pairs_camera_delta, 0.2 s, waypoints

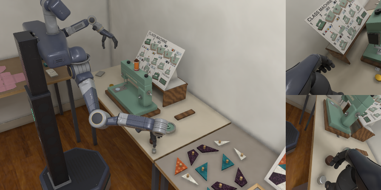R 60 258 1455, 0 83 56, -5 -56 83, 41, tips 15 19 124, 24 74 126, 6 75 125, -10 40 66, -21 39 60. L -255 -369 2029, 2 89 46, -100 4 -2, 69, tips 15 -5 124, 21 -89 126, 4 -89 126, -13 -89 122, -27 -89 109. Base. Camera 1879, 1 -83 -56

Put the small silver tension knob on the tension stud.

R: position x=+2 y=+10 z=-5 rotation rx=-0.4 ry=+0.1 rz=+0.0 grip=-1 thumb thumb_x=+0 thumb_y=+0 thumb_z=+0 index index_x=+0 index_y=+0 index_z=+0 middle middle_x=+0 middle_y=+0 middle_z=+0 ring ring_x=+0 ring_y=+1 ring_z=-1 little little_x=+0 little_y=+0 little_z=+0 | L: position x=-1 y=+0 z=+1 rotation rx=-0.2 ry=-0.2 rz=-0.2 grip=-1 thumb thumb_x=+0 thumb_y=+0 thumb_z=+0 index index_x=+0 index_y=+0 index_z=+0 middle middle_x=+0 middle_y=+0 middle_z=+0 ring ring_x=+0 ring_y=-1 ring_z=+0 little little_x=+0 little_y=+1 little_z=+0 | base forward=+0 left=+0 turn_left=+0.0
